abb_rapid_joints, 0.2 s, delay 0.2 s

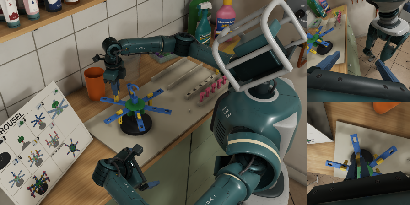R joints 93 29 -82 67 -91 100 41, 575 -200 179, -1 0 -100, -6 -100 0, 11. L joints 104 66 -110 109 -33 73 -117, 348 173 185, -37 -71 -59, -65 66 -38, 110. Torso joints 449. Base. Camera 138 927 1091, 19 -75 -63, -97 -24 0
T_ROB_R: MoveAbsJ [92.7,29.3,-82.2,66.6,-91.3,99.8,41.0], vmax, fine, tool0;
T_ROB_R: g_MoveTo 10.8;
T_ROB_L: MoveAbsJ [104.0,66.0,-110.0,109.0,-32.6,73.5,-116.6], vmax, fine, tool0;
T_ROB_L: g_MoveTo 110.0;
Set_torso [449.0];
Set_base [0.0,0.0,0.0];

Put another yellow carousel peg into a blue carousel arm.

T_ROB_R: MoveAbsJ [90.1,29.7,-83.0,67.4,-92.4,97.1,41.2], vmax, fine, tool0;
T_ROB_R: g_MoveTo 0.0;
